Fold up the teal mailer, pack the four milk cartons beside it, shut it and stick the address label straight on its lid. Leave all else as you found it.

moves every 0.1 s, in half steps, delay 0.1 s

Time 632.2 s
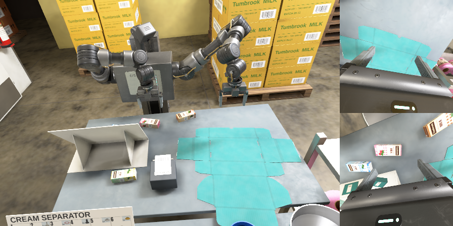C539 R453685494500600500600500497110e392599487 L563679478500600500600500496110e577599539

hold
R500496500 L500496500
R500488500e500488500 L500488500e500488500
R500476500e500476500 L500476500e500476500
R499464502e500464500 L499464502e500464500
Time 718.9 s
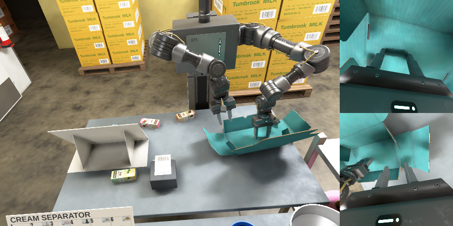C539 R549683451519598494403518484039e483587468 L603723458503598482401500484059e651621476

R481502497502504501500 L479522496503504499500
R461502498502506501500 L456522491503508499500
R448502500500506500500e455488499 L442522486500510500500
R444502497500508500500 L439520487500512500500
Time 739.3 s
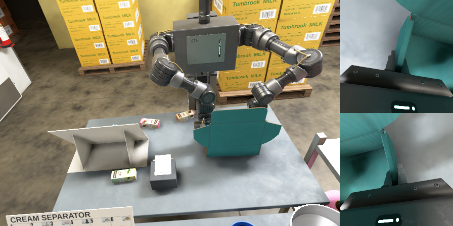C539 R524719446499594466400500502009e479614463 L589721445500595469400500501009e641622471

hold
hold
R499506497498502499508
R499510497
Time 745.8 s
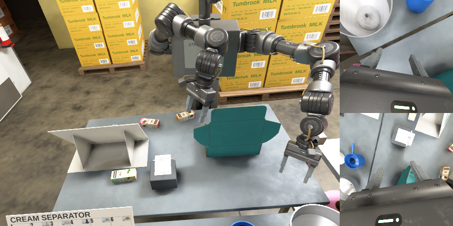C539 R504636417473595484449500586074e489563481 L593686373474590465421501562074e637604451

R483508489 B500500453
B500500444
L498510489 B500500438
R503494507 L501496506 B500500433
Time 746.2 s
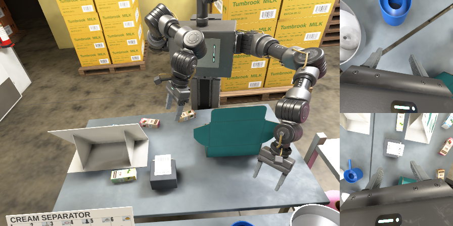C539 R476639422471595490465499594074e477565489 L556689364469591472433500575074e615605436

B499500427
B498500424
R496502500500502500500 B499500421
R498504496 L498504496 B500500422
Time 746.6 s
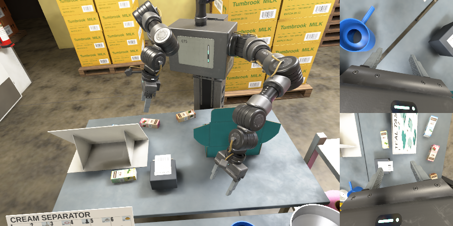C539 R445638442469595496488500599074e461564505 L509688366463591479453501588074e584605421

R501502498500500500500 B500500423
B499500425
R501496506 B499500430
B499500436
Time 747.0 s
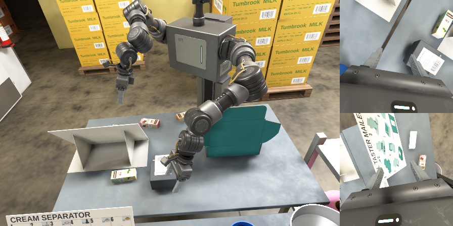C539 R423638462469595502508500600074e450564523 L471688375460591487471501596074e550605414

B499500442
R502500497 B499500450
R504500498 L504500498 B500500459
B500500468
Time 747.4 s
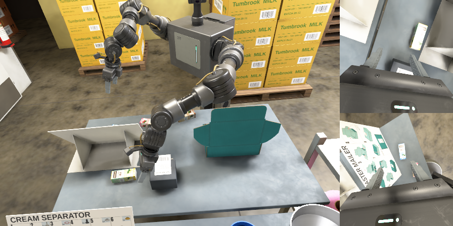C539 R408638481470595507524500597074e445564538 L442688388458591494487501599074e527605414

L503498499 B500500480
R502498497 B500500490
R505498496 L505500496
hold
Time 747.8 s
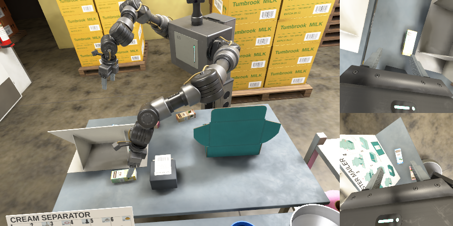C539 R405637486471595508527500596074e444565541 L435688392458591495490501600074e521605414

hold
hold
hold
hold
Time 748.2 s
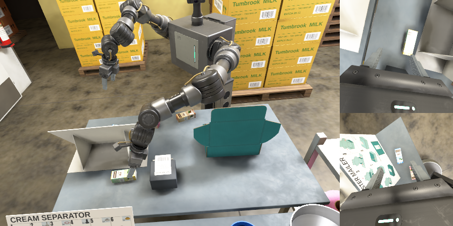C539 R405637486470595508527500596074e444565541 L436688391458591495490501600074e521605414

hold
R500546500 L480518527
R497592501 L459538557
R493618503 L445548574
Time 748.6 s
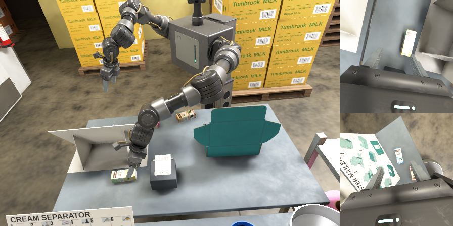C539 R406647486470595509527500596074e440569540 L432692397458591495490501600074e518607415

R492616502 L448542566503500499500
R497612501500498500500 L470526543
R500608500
R502608501
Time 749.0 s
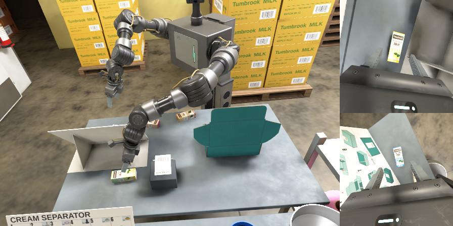C539 R404671486470595509527500596074e432582538 L425698406458591496490500600074e511611418

R499610502
R496602502e475582491
R496590502e478580493
R497562501e488554497
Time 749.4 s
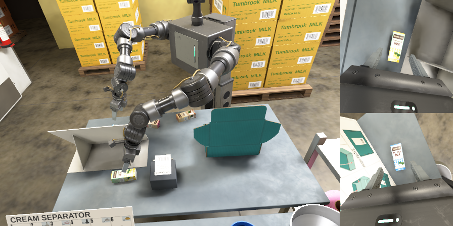C539 R404693486471595509527500596074e427599535 L425698406458591496490499600074e512611418

R500534500
R502512501
hold
hold
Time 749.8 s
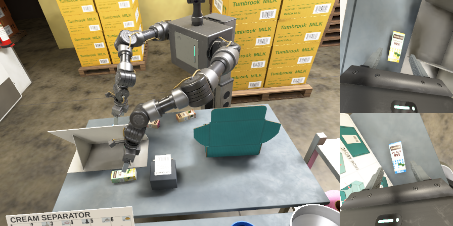C539 R404698486470595508527500596074e427603535 L425697406458591497490499600074e512611418

hold
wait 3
L502498501
hold
L500498500
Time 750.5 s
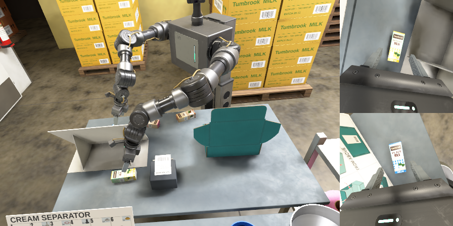C539 R404698486470595508526500596074e427603535 L425697406458591496490499600074e512611418

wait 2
R498538506500500500497 L493538500500500500497
R495574511500502500500e487564501 L485574497500500500496
R491584511500502500496e490572501 L482584498
R486572507500502500496e496560500 L483570496
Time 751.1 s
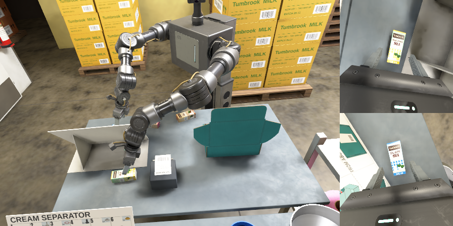C539 R403709488470595509527500596070e425613535 L423709406458591497490499600074e507619421

R488562504e500560500 L488562500
R492554505499500502497e499558502 L492556502
R495532504 L493534500499500502496
R496512502
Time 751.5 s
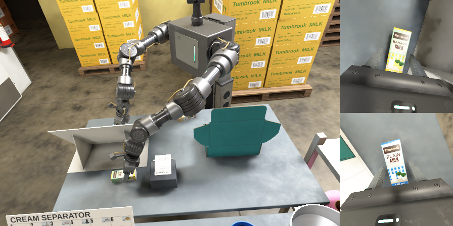C539 R401720489470595509528500596064e425623535 L421720406458591497490499600067e503628424

R497500501500500500500 L500498500497500501497
R502498501500500500496
L500498500500500500496
R500500500500500500496
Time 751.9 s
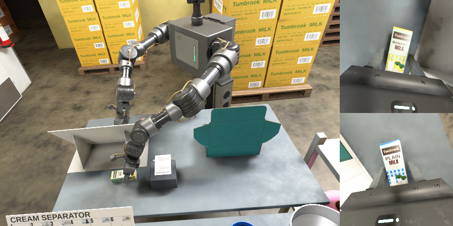C539 R401720489470595509528500596060e425623535 L421720406458591496491500600060e503628424

L500500500500500500496
R500500500500500500496
L500498500500500500496
R500498500500500500496
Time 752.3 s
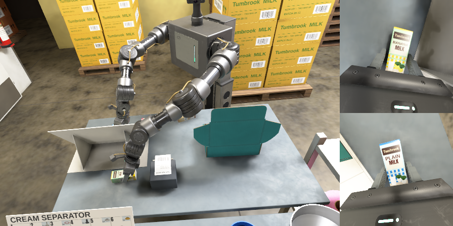C539 R401721489470595509528500596052e425623535 L420720405458591496491500600052e503628424

L500500500500500500496
R500500500500500500496
L502500501500500500496
hold
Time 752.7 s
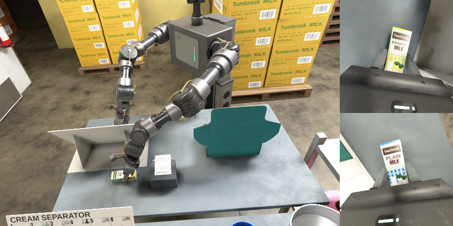C539 R401721489470595509528500596046e425623535 L420720406458591496491500600046e503628424

L500500500500500500496
R500500500500500500496
hold
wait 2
R500452500 L500450500
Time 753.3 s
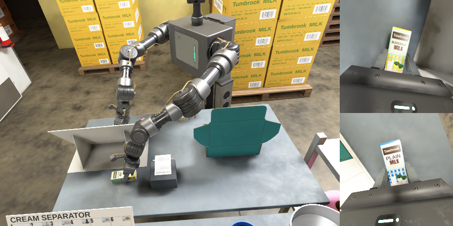C539 R401721489470595509528500596046e426623535 L421720406458591496491500600046e503628424

R502404504500496500500 L505402496500498500500
R511384519500484500500 L525380480498494499500
R526394541503468499500 L550392468498488496500
R536408559507452500500 L563402455498484496500
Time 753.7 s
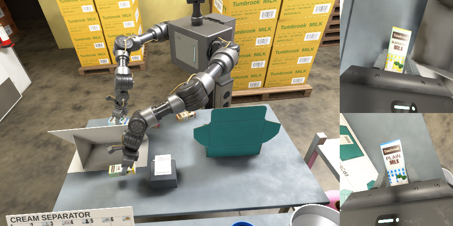C539 R403700493469595506516499599046e418606542 L425700402459591493486501599046e510613419

R542424570510440499500e463410564 L565412451498482496500e559434476
R546434575510434499500e469416566 L546402466497482498500e543430489
R548436577509436501500 L523388494497486498500
R549434579509434501500 L514384526498486496500
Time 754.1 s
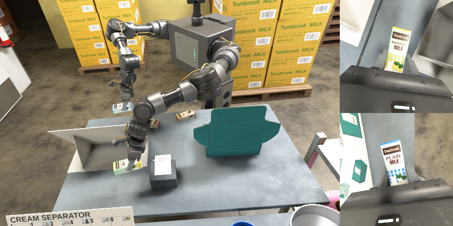C539 R414684509468595496465492593046e412588556 L436676395463592486473504596046e520599416

R542438575509438501500 L518392550498486496500
R529462547506462502500 L525402568498486496500
R512486518 L530410579498484496500
R503498499502498501500 L530416582499484494500
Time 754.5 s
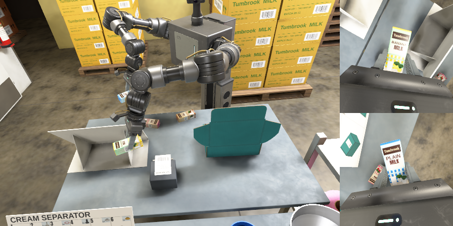C539 R419677518468594492445489583046e410580564 L440658408466592481464506593046e524585418

R499500497500498500500 L529418581499486494500e502422534
R499500502 L524414585498486496500e499406549
L521412590498484496500e495400563
L520418594499484494500e492404571
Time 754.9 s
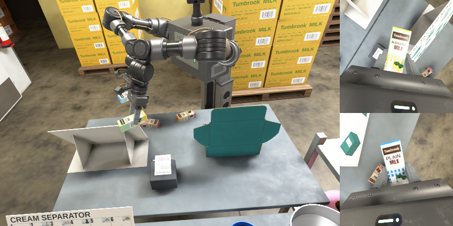C539 R418677518469595491444489582046e410580564 L446640425471593476454508588046e524567428

L521426597499486494500e491414573
L530442601499486497500e499418575
L537458598499486497500e506432568
L528474563499492497500e503460543
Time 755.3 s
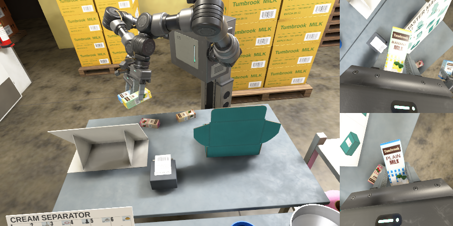C539 R418677517469595491444489582046e410580564 L452628445476593472445511583046e524550442

L511490526
hold
hold
hold
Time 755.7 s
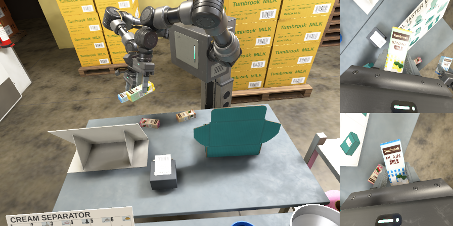C539 R418677517469595491444489582046e410580564 L453627448478593472444511582046e524548444

hold
R502496504 L501496506
L501496506
L501498503
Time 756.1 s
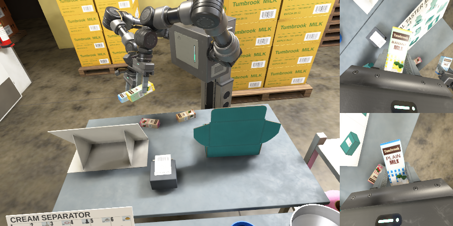C539 R419677518468594491444489582046e410580565 L453627449477593472444511582046e524548445

hold
hold
hold
B500500504
B500500515
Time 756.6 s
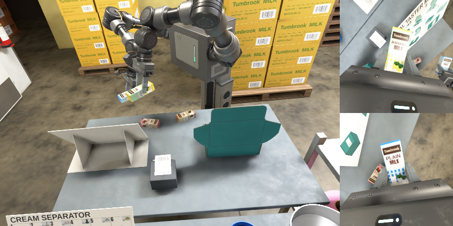C539 R419677518468595491444489582046e410580564 L453627449478593472444511582046e524548445

B500500531
R504498498 L505498496 B500500546
R505498496 B500500558
L507498497 B500500566
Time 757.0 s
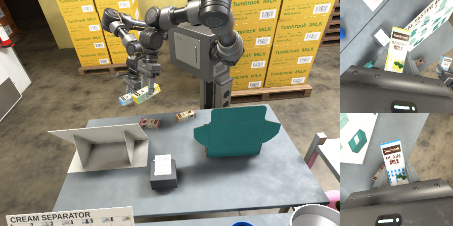C539 R424677506470595488436489576046e411580548 L466627441481593470436511576046e540548444

B500500568
R502498501 B500500568
B500500562
B500500553
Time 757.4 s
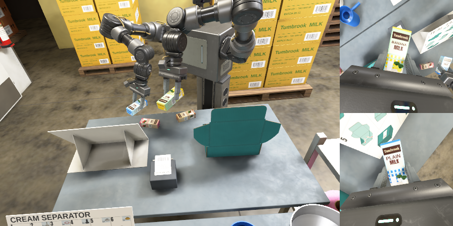C539 R441677481473595482420489560046e417580523 L496627428488593467420511560046e564548447

R499498502 B500500539
R498498503 L498498503 B500500523
L495498504 B499500511
R495498504 L492498505 B494500513
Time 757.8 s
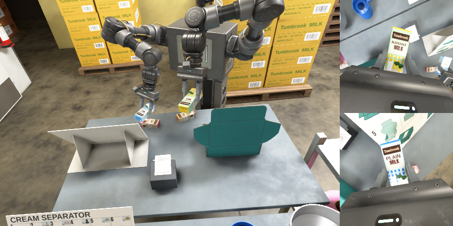C539 R448677474474594480416489553046e421580513 L508627425490593466416511553046e574548450

B485500527
R505496503 L507496504 B476499544
L516494505 B469498557
R512494503 B465498564
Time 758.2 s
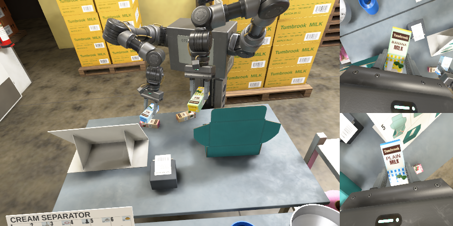C539 R460677472477595477411489544046e432580508 L523627429495594465411512544046e592548464

L507496504 B464498565
B467498560
B472499552
L494500498 B479499538
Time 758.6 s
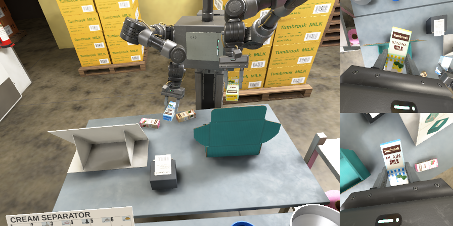C539 R489677474482594472404489525046e451580503 L560626446501593464404511525046e616548489

R497500498 B488499522
L496500495 B497500511
R492502497 L492500495 B500500517
R495502497 L493502496 B499500535
